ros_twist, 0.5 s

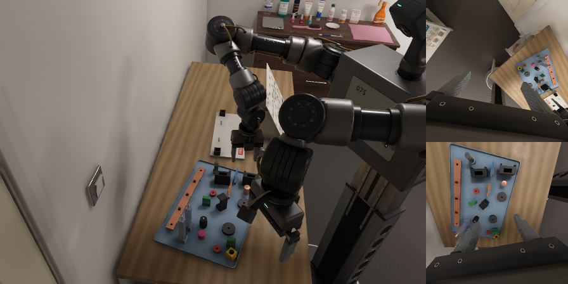R 363 -267 1070, 0 0 -100, -93 37 0, 72. L 609 177 1339, 0 0 -100, 0 -100 0, 110. Base. Camera 929 482 1952, -37 -65 -66, -89 46 5

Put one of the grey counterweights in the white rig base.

right_twist: {linear: {x: -0.041, y: 0.010, z: -0.267}, angular: {x: 0.00, y: 0.01, z: 0.66}}
right_gripper: {position: 0.072}
left_twist: {linear: {x: 0.000, y: 0.000, z: 0.000}, angular: {x: 0.00, y: 0.00, z: 0.00}}
left_gripper: {position: 0.110}
cmd_vel: {linear: {x: 0.000, y: 0.000}, angular: {z: 0.000}}
